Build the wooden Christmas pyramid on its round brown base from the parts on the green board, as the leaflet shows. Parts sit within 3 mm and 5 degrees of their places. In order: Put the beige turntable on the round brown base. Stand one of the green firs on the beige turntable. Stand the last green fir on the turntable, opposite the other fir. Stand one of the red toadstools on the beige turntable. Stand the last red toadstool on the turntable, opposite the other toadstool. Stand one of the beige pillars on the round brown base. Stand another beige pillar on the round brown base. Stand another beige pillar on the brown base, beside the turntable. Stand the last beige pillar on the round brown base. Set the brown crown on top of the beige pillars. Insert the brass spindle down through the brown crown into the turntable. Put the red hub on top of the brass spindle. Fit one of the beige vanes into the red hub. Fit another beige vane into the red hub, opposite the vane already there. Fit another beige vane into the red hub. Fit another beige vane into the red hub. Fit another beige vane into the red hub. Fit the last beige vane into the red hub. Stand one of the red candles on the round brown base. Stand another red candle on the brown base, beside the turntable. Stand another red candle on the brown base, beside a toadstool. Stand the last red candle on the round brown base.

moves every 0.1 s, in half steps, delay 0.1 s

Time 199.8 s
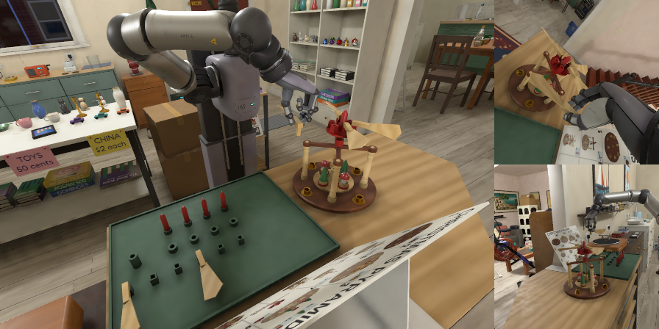C533 R525552373498600503596501528008t513528604i520549606m505549606r491535550e437509393

R574506592502424499500e586520474
R575510594502428501500
R575514596502434501500
R569516590502442501500
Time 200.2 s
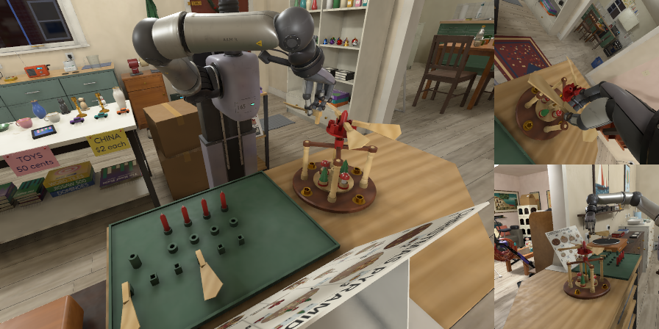C533 R538554389496600503575501566008t513528604i520549606m505549606r491535550e453512389

R562518579502452499500
R548518561500466500500
R535516546500476500500
R521512529500486500500
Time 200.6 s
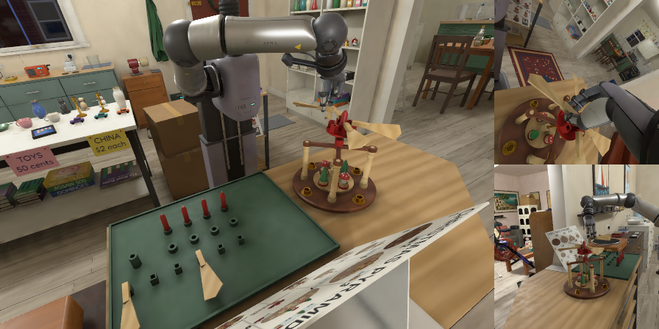C533 R548557401495600503557501582008t513528604i520549606m505549606r491535550e466514390

R512510519500492500500
R505506511500496500500
hold
hold
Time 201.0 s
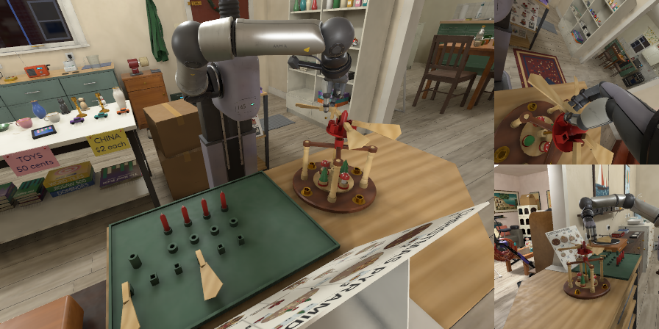C533 R549559403495600503553500585008t513528604i520549606m505549606r491535550e468514390

R501498502
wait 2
R504500501505502503500
R506502498510504505500
R506506498510504505500
R502510501
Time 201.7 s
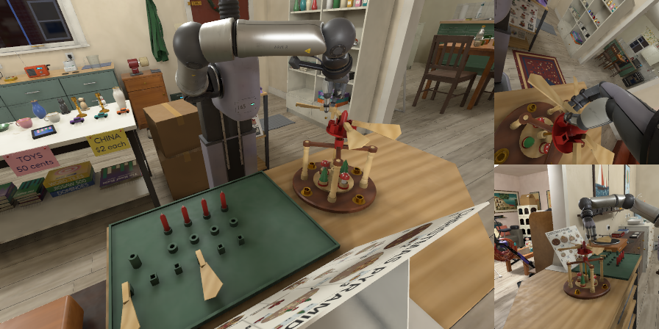C533 R550559403493600506554498584008t513528604i520549606m505549606r491535550e470515390

R501510504
R499510504
Rt502506499m500496498
hold
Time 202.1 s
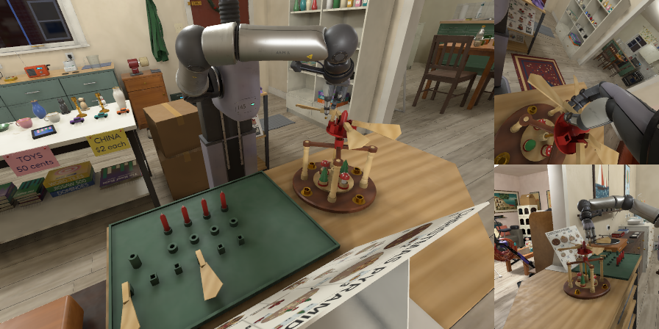C533 R550561403493599508555497583008t513528604i520549606m505549606r491535550e470516390

hold
hold
hold
R499506502498500499500
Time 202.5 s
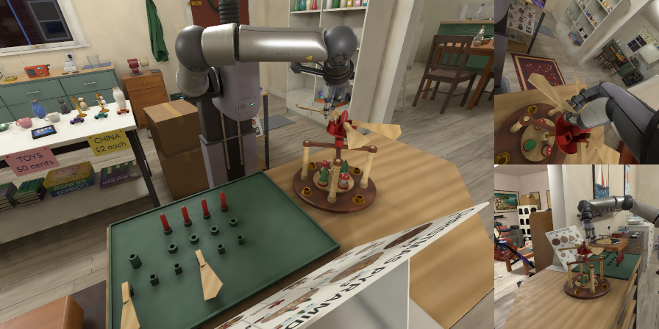C533 R550561403493599508555497583008t514528605i520549606m506548605r491535550e470516390

R499512502498498499500
R497518503496496499500
R497520503496496499500
R499520502496496499500
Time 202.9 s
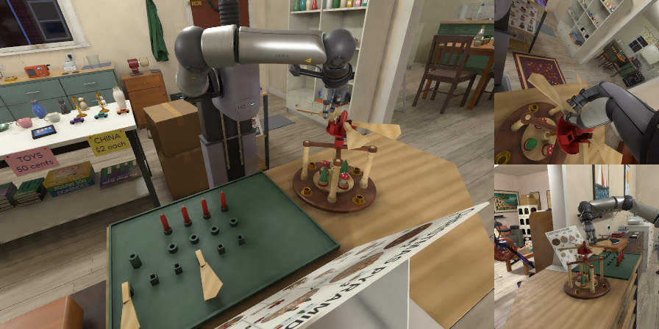C533 R549564403493600506553499584008t514528605i520549606m506548605r491535550e469517389

R499516502
R499508504498498499500
Rt500506498m499497499
R501500502
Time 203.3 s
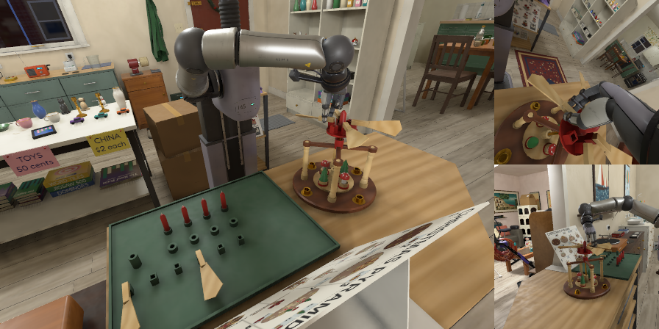C533 R549566403494600504552500585008t514528605i520549606m506548605r491535550e469517389

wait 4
R501500502
hold
hold
Rt500503499i499498499m500499499
Rt500499500i500499500m500499500
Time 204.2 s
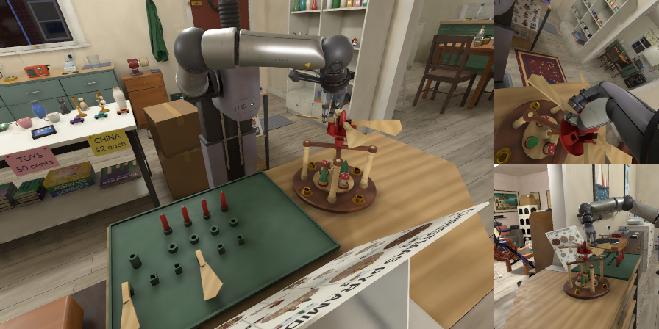C533 R549566403494600504552500585009t513527605i520549606m505548605r491535550e469517389

Rt500499500i500502500m500502500
Rt500498500i500503500m500503500
Rt500497500i500505500m500505500
Rt500493500i500509500m500509500r500500501
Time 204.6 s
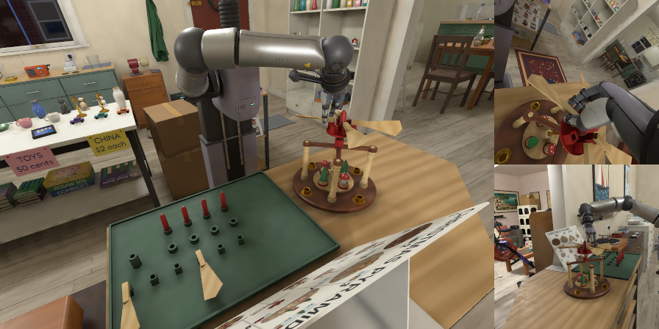C533 R549566403494600504552500585014t513525605i520552606m505551605r491535550e469517389

Rt500492500i500510500m500510500r500499503
Rr500499504
Rr500499504
hold
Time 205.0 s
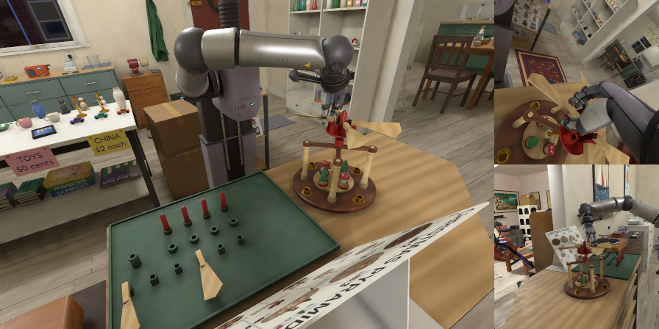C533 R549566403494600504552500585031t513518605i520561606m505561605r491534554e469517389

hold
Rr500500501
R501492502
R501480502
R497472497500502500500
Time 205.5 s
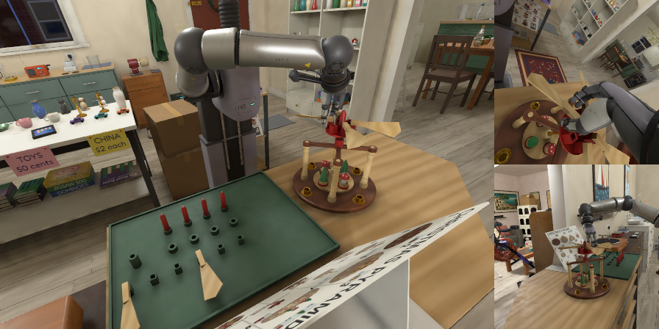C533 R549565403494600504552500585032t513517605i520562606m505561605r491534555e469517389

R488472487
R471474467500506500500
R451476444500510500500
R432478420500516500500
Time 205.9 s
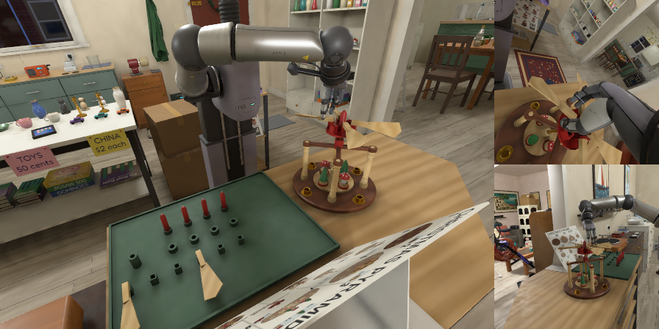C533 R546561399494600504554500584032t513517605i520562606m505561605r491534555e465515389

R415480400500522500500e418510483
R405490387500528500500
R401504382498530501500
R400524384498530499500
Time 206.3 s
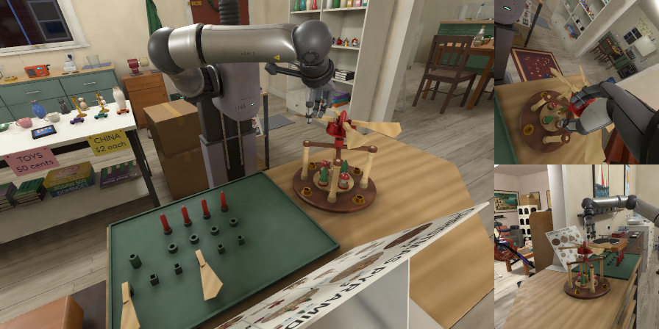C533 R532558382495600505565499576032t513517605i520562606m505561605r491534555e450517386

R403548394498530499500
R404572404498530499500
R405590414498528501500
R403598423496524499500
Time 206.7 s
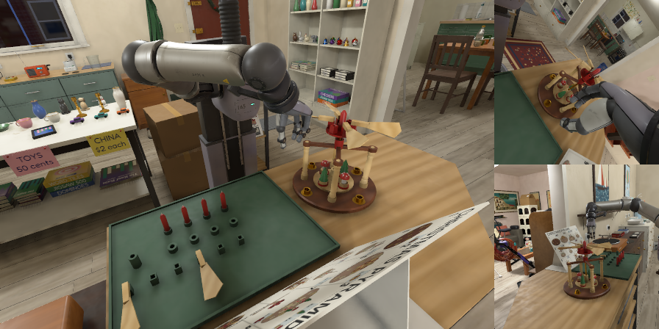C533 R514567363497600505578499562032t513517605i520562606m505561605r491534555e437523385

R399600428496522499500
R395598432496518499500
R391596431496516499500e445554506
R389592429496512499500
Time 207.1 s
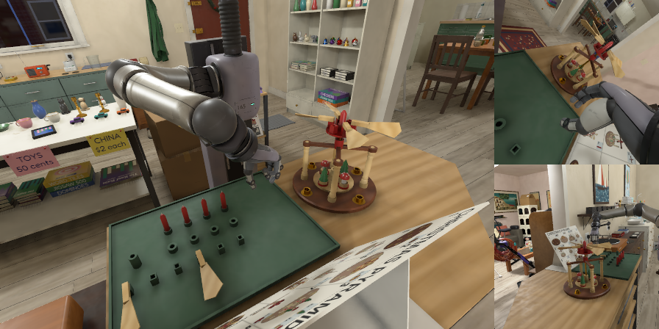C533 R496585350499600503585499552032t513517605i520562606m505561605r491534555e426532385

R386588428496510499500
R389580431496508499500
R399570437496506499500
R417556448
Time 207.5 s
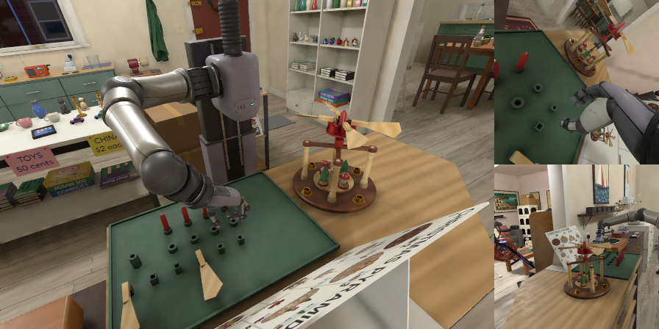C533 R477600337500600501588499547032t513517605i520562606m505561605r491534555e423540385

R438540460
R458528473
R474518483
R487510491
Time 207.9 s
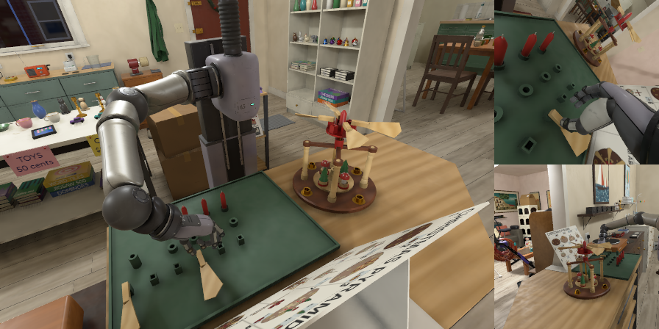C533 R466608330500600501589500546032t513517605i520562606m505561605r491534555e425545384

R495504497
hold
hold
R501510504t500505500i500495500m500496500
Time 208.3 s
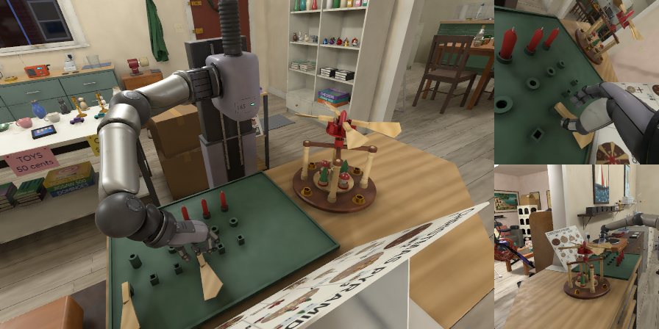C533 R464609329500600500589500546032t513517605i520562606m505561605r491534555e426545384

R503522503498502501500t500506500i500494500m500495500
R503528503i500494500m500495500
R502522501t499505500i500494500m500495500
R501512502500500500500t499505500i500494500m500495500
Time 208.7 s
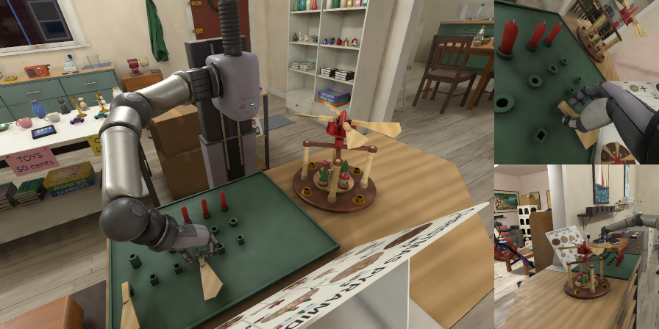C533 R465613329500600500589500545020t513523605i520555606m505556605r491534555e426547383

Ri500494500m500495500
Rt500505500i500494500m500495500
Rt500505500i500494500m500495500
Rt500506500i500499500m500495500
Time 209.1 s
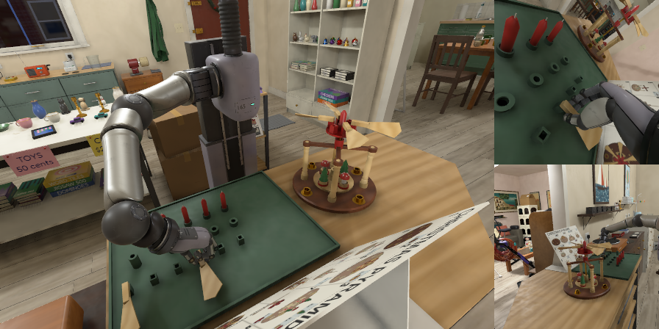C533 R465614329500600500589500545010t512527605i521549606m505550606r491534555e426547383

Rt500503499i499496499m500499499
R500500500505500503500t501507497i499495498m500498498r500500498
R502498499507500504500i499494498
R504488501507500504500r500500497
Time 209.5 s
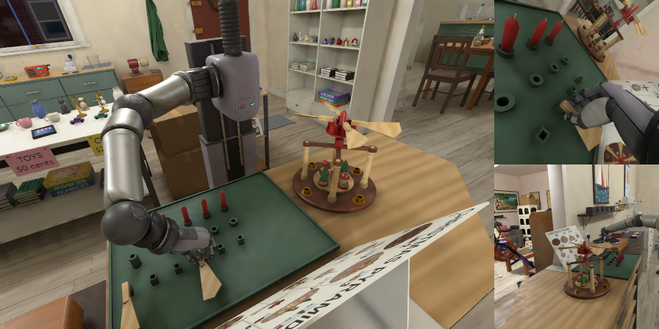C533 R465614329499600502589500545008t513529604i521549606m505550605r491534554e428548383

R502476501
R502464501
R503458503r500500498
R511456509500504500500
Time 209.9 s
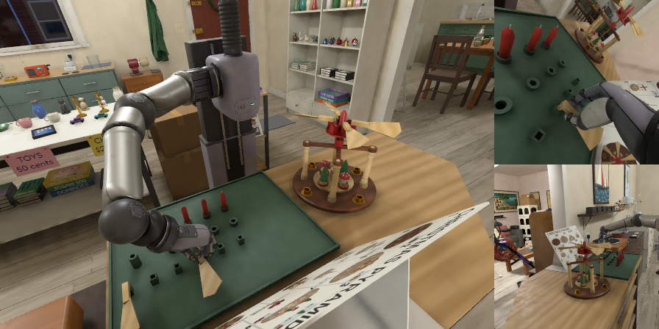C533 R465609329498600504589500545008t513528604i521549606m505550605r491534552e428546383

R521452514500508500500
R537442524500516500500r500501499
R554428532500526500500e457462524
R570414539499536498500e454458527
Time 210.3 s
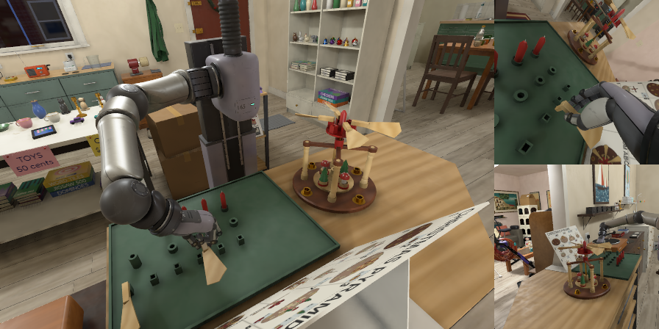C533 R470600332498600504593500538008t512528604i521548606m505550605r491534550e423540385

R582404542499544498500e457458530
R586402543499550498500
R591404543499556498500
R591408543499558498500
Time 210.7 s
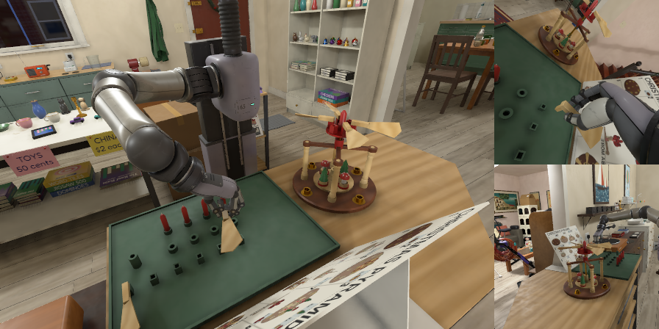C533 R485583339500600503600500510008t512528604i521548606m505550605r491535550e417532390

R593412545499560498500
R594420549499560498500
R598426554499560498500
R600434561498560499500e542412527
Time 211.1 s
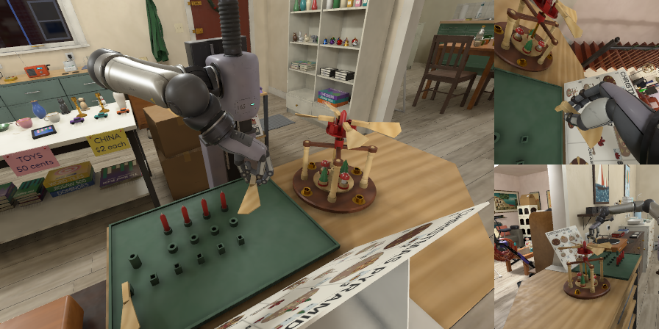C533 R501569347501600502597499474008t512528604i521548606m505550605r491535550e419520394

R601442570498560499500
R601454578498560499500
R601462584498558499500
R601472591498556499500
